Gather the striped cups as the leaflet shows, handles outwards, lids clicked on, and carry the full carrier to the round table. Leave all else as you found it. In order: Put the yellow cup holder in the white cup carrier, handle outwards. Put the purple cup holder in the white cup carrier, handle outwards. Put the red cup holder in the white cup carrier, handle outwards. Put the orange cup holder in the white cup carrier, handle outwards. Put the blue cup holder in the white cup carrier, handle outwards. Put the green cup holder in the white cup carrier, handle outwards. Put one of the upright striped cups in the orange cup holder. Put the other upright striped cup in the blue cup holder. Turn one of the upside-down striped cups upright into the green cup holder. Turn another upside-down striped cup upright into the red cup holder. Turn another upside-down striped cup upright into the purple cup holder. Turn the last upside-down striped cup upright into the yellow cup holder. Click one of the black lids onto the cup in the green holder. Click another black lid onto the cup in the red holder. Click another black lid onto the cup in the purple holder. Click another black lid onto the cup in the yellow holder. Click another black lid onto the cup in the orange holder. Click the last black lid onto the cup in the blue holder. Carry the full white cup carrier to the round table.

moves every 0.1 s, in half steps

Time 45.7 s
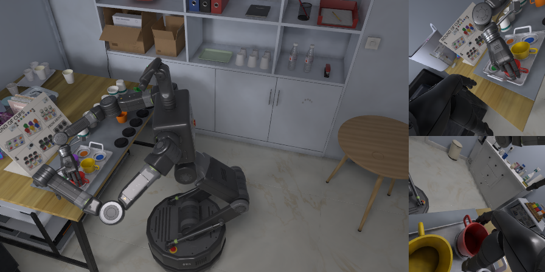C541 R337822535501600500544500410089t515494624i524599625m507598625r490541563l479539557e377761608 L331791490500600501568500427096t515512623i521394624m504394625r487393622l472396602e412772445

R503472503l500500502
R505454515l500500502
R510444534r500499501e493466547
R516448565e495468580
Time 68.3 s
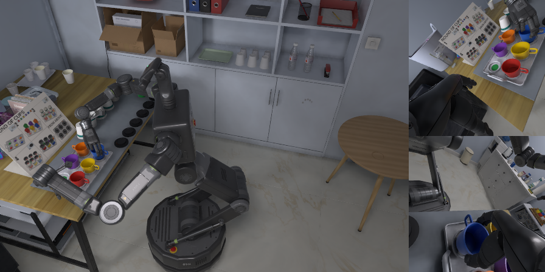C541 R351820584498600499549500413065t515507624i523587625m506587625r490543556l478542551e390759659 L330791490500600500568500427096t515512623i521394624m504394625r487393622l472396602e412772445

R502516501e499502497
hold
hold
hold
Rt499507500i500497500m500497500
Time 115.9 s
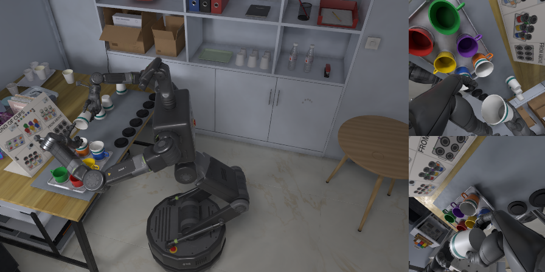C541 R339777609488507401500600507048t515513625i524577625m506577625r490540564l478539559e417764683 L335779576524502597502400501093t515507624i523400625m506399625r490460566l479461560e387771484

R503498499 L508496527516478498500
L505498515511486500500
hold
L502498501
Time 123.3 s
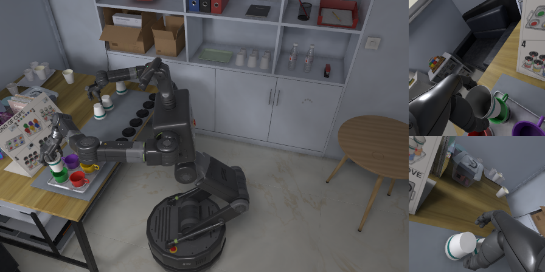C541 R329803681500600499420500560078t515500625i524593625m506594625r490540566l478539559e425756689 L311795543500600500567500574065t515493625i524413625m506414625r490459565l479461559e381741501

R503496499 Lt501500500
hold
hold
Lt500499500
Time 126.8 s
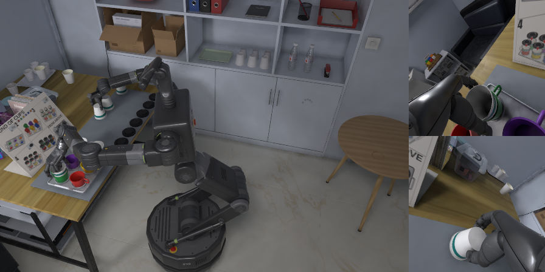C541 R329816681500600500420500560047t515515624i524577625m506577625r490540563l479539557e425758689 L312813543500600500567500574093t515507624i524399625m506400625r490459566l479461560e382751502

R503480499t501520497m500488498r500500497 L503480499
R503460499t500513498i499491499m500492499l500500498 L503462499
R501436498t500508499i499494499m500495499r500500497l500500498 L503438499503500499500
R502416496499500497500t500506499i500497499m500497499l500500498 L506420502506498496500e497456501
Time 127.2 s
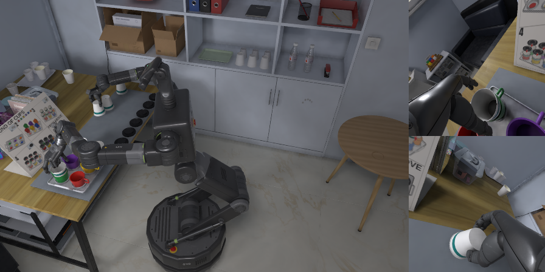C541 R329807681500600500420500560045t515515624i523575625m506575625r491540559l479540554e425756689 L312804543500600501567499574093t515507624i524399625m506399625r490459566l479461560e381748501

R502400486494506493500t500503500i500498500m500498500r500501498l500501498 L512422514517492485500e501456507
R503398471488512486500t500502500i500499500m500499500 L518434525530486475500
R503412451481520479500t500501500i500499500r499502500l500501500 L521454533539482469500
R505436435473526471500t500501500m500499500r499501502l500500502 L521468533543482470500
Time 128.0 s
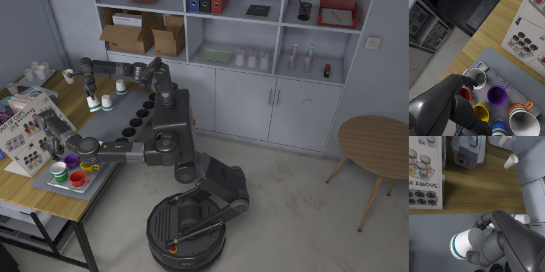C541 R332784659524590463449544573048t515513624i524576626m507576625r490541562l479539556e408750680 L321789557528580552539441570093t515507624i524399625m506399625r490459566l479461560e381743503

R512490429462530476500i500500499m499500500e466504473 L528484531546480478500
R510488428462530478500r500499501l500500501e477506477 L527484533548480479500
R512492429460530481500t499500500r500499501l500500501e488502488 L527486533547482481500
R514492430457530482500e497506497 L529488534547484481500
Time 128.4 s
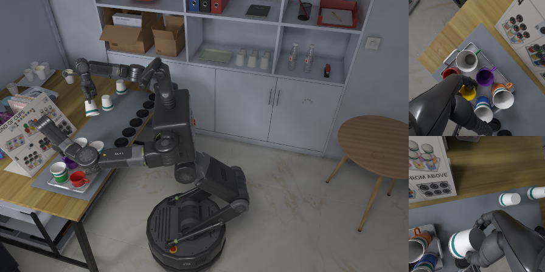C541 R334781644526572435472570566049t515513624i524576625m506576625r490540564l479539558e403751676 L326785565529555579521416551093t515507624i524399625m506399625r490459566l479461560e382750496

R516492429457530484500r500500501 L529488534548482483500
R515494428455532488500t500501500 L529488534550482484500
R515494428456532491500 L529486536551482486500
R515494426456532492500 L529488536550482488500
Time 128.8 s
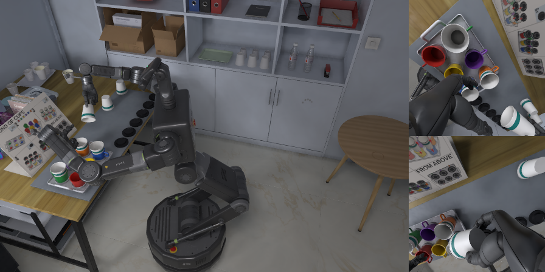C541 R336780628514546412492589545049t514512624i524576625m506576625r490540564l479539558e405755677 L331782574522521595506402520093t515507624i524399625m506399625r490459566l479461560e384762488

R517494427454530496500 L526488530545484491500e524562469
R517494427455530499500 L523490527540486493500
R516494435459528500500 L519492521530490495500
R513494443465524501500 L514494514520492498500
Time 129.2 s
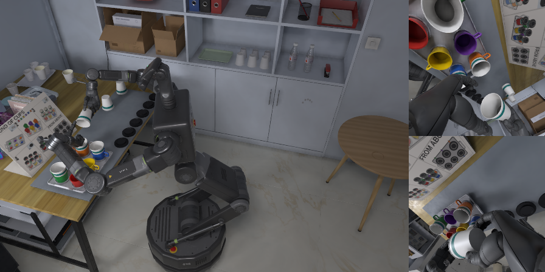C541 R338778614495518402500598518049t514512624i524577625m506577625r490540564l479539558e412762681 L335779579513496599501400496093t515507624i524399625m506399625r490459566l479461560e389774483

R510496454473518502500 L507496505511496500500
R509498469481512503500 L504498502
R505498483490506502500
hold
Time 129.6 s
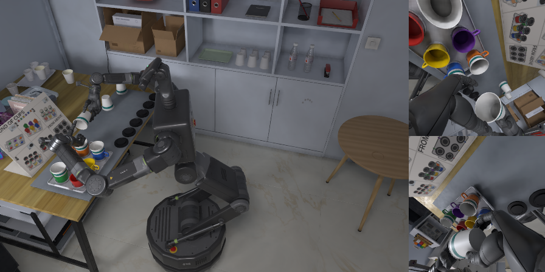C541 R339777609488507401500600507049t514512624i524577625m506577625r490540564l479539558e417765683 L335779580512493599501400493093t515507624i524399625m506399625r490459566l479461560e390776482

hold
R503498499500500500500
hold
L502496505
L502494516500504500500
L504494532
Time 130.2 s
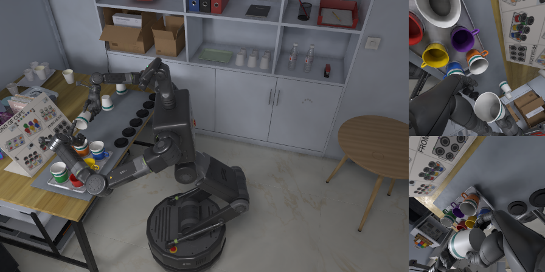C541 R339777609488507401499600507049t514512624i524577625m506577625r490540564l479539558e417765683 L335779582513493599501400493093t515507624i524399625m506399625r490459566l479461560e389775484

Rt501501500 L505492545500504500500
L507494546
L508494538499502502500
Rt500501500 L506496522
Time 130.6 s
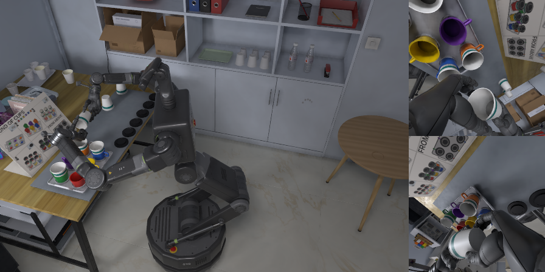C541 R339777609488507401500600507050t515512625i524577625m506577625r490540564l479539558e417765683 L336778591515494599501400493093t515507624i524399625m506399625r490459566l479461560e387774490

L504496510500500500500
L502496501
hold
hold
Lt500498500i500503500m500503500
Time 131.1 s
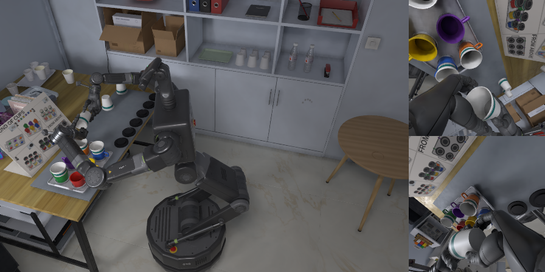C541 R339777609488507401499600507050t515512625i524577625m506577625r490540564l479539558e417765683 L336778592515494599501400494093t515507624i524399625m506399625r490459566l479461560e387774492

Lt500492500i500508500m500508500
Lt500489500i500512500m500512500
Lt500492500i500506500m500505500
Lt500491501i499504501m500505500r500500499l500500499
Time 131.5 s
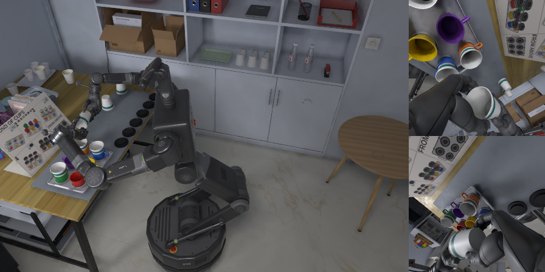C541 R339777609488507401499600507050t515512625i524577625m506577625r490540564l479539558e417765683 L336778592515494599501400494072t515497625i524410626m506410625r490459566l479461560e387774491

Lt500499500i500501500m500502500r499500500l501500500
Lt500496500i500502500m500503500
Lt501481499i499509500m500509499r500500498l500500498
Lt502464494i499517499m500517497r500500497l500500497
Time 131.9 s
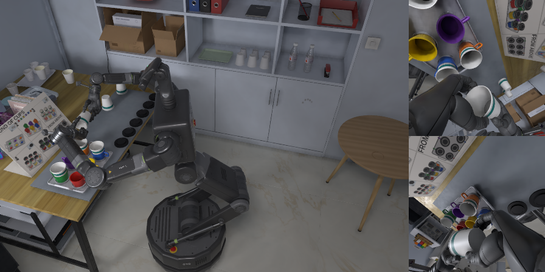C541 R339777609488507401500600507050t515512625i524577625m506577625r490540564l479539558e417765683 L336778592515494599501400494061t515489625i523413626m506414625r490459565l479461558e387774491

Li499517499m500517497r500500497
Lt501476496i499514499m500514498r500500497l501499497
Ri500502500m500502500 Lt501486498i499509499m500509499r500500497
Rt500502500r500500502l500500501 Lt500497500i500503500m500503500l501499498
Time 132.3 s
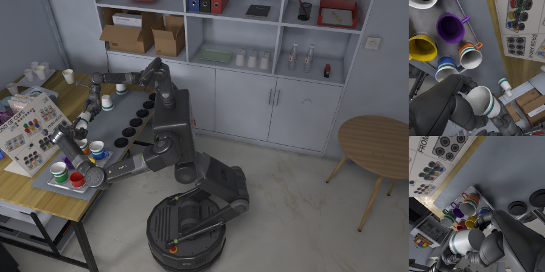C541 R339777609488507401499600507050t515513625i524577625m506578625r490540565l479539558e417765683 L336778592515494599501400494055t515487625i523417626m506417625r490460561l479460555e387774491

L503498499t500502500i500499500m499500500r500500497l500500498
Rr500500501 Lt500502500m500499500l500500498
Lt500502500r500499499l500500499
Rt500495500i500506500m500506500 Lt500499500i500502500m500502500r500499502l500500502
Rt500489500i500511500m500511500 Lm500502500r500500503l500500503
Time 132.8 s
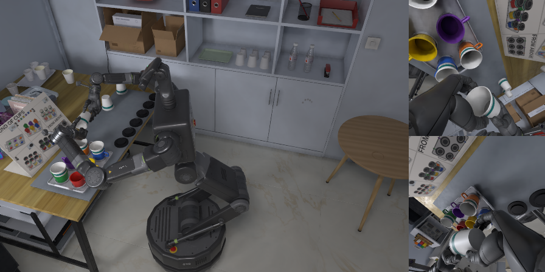C541 R339777609488507401499600507052t515513625i524580625m506580625r490540566l479539559e417765683 L336778592515494599501400494059t515490625i523415626m506416625r490459559l479460554e387774492

Rt500487500i500513500m500513500 Lt500499500r500500503
Li500501500r500500503l501501502
Ll501501502
hold
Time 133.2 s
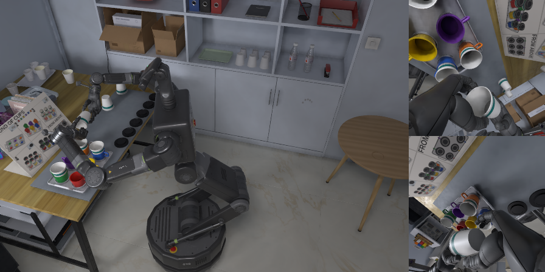C541 R339777609488507401499600507077t515501625i524593625m506593625r490540566l479539559e417765683 L336778592515494599501400494059t515490625i524416626m506416625r490459563l479461557e387774492

R504496506 L500498489r500500501l500500501
R504496521 L498498473t500499500
R506496544502498501500 L497500455495502502500l500500501
R508494564506496500500 L497500438483502504500
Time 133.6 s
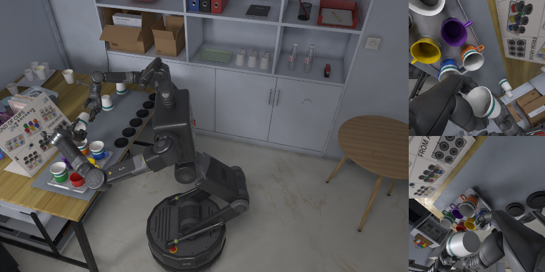C541 R339777612488507401499600507077t515500625i524593625m506593625r490540566l479539559e418764685 L336778589515494599501400494060t515491625i524416626m506416625r490459564l479461558e388774489

R505498582516488498500 L498498432470504505500
R501502591529480499500 L499496435458506507500
R495510591539474499500 L500496442451508508500e485428489
R493512586545470501500 L501496444448508511500r500500501
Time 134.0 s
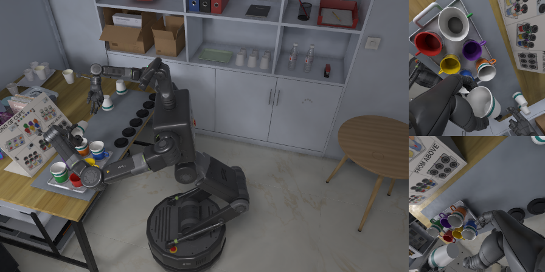C541 R340778631500524403498597524077t515500625i524593625m506593625r490540566l479539559e417760684 L335779575519521596506402520060t515491625i524416626m506416625r490459564l479461558e386764484

R494512582544470503500 L503496445448506511500
R496510578546470504500 L504496448448506511500
R496510578545470506500 L505496450449508514500
R494512578546468510500 L505496450449508514500
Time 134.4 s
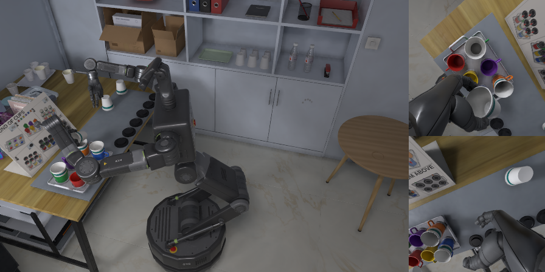C541 R339782647516549414490587548077t515500625i524593625m506593625r490540566l479539559e410756681 L335780565520551583513414550060t515492625i524416626m506416625r490459565l479461559e384752484

R496514578544470514500 L505498450449508514500
R496514578543470516500 L505498450449508514500
R496514576543470518500 L505500452449508514500e498446514
R496514576542470519500 L505500452448506515500e500436515
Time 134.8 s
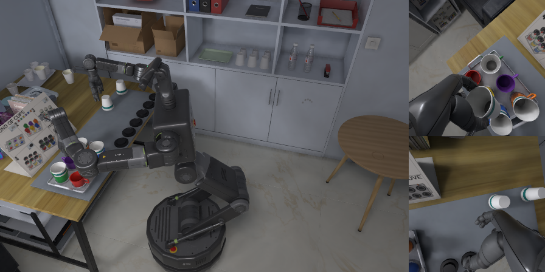C541 R338786666526575440468566568077t515500625i524593625m506593625r490540566l479539559e410753681 L336782553517581556525442577061t515492625i524416626m506416625r490459565l479461559e383742486

R498514577541470521500 L505500450450506516500e505424513
R498512577540470523500 L507500451450508516500e506436516
R501514576539470525500 L507502451450508516500e508444518
R501516576537470526500 L507508453449506518500e505458526
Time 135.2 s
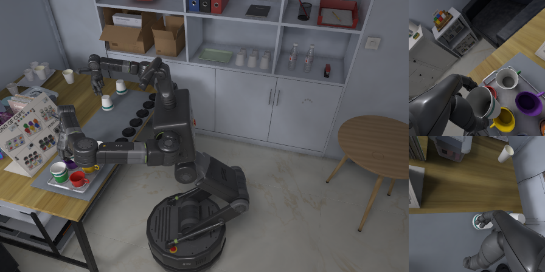C541 R337790683523592468444539573077t515500625i524593625m506593625r490540566l479539559e417752686 L337783542509597523534475591061t515492625i524416626m506416625r490459565l479461559e385729488

R500516578533470529500 L504520458458506517500
R502518579533470531500 L505546472471504512500
R504524569527474529500 L505556483485502505500
R502534557522478526500 L504550491
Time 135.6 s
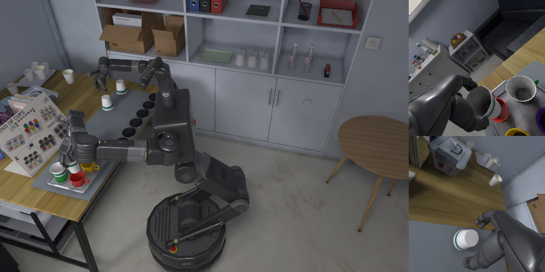C541 R336794698510599491427514567077t515500625i524593625m506593625r490540566l479539559e430752692 L337789536501600502538498593061t515492625i524416626m506416625r490459565l479461559e384729490

R502540538514486519500 L502530496
R502538516507494509500
R501526503
R501512498 L501498498
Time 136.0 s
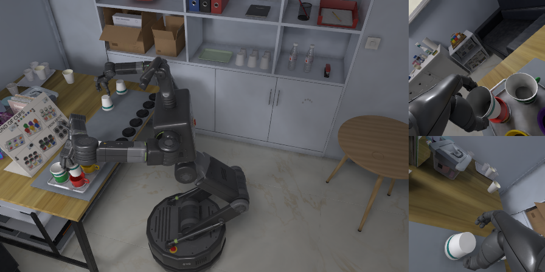C541 R336803705501600500420501560077t515500625i524593625m506593625r490540566l479539559e435752693 L337795535500600500538500593061t515492625i524416626m506416625r490459565l479461559e384731490

hold
hold
R503496497
R503498497 L503500499
R503510499 L504514500497500501500
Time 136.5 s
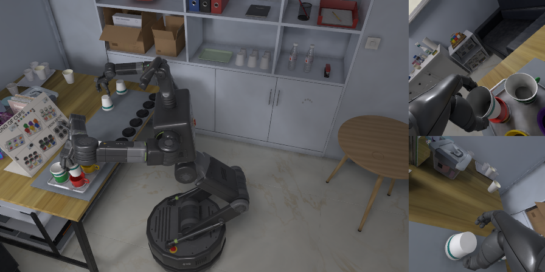C541 R336803705500600500420500561077t515500625i524593625m506593625r490540566l479539559e435752693 L337795535500600500538499593061t515492625i524416626m506416625r490459565l479461559e384731490

R503524499 L504532500
R503542499 L504546500497500503500e494520515
R503548499 L503552499497500501500
R503544499 L503550499
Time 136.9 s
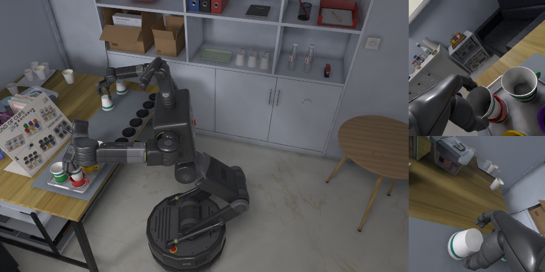C541 R336811705500600500420501561077t515500625i524593625m506593625r490540566l479539559e435754693 L337803535500600498538502592061t515492625i524416626m506416625r490459565l479461559e383735492

R503530499 L503546499
R503514497 L503538499499500502500
L503532499
L503518499
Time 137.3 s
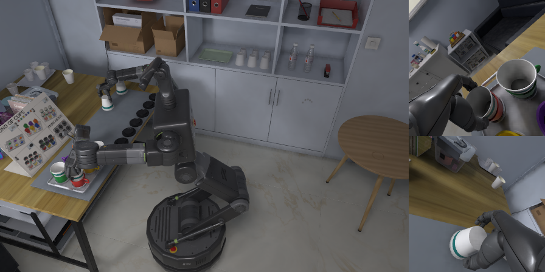C541 R336816705500600500421500561077t515500625i524593625m506593625r490540566l479539559e435755693 L337813535499600497538503592061t515492625i524416626m506416625r490459565l479461559e382740494

hold
hold
Rt500502500i500496500m500497500 Lt501498500m500501500
Rt500508500i500490500m500492500 Lt500499500i500501500m500501500
Rt500511500i500487500m500488500 Lt500501500i500499500m500499500
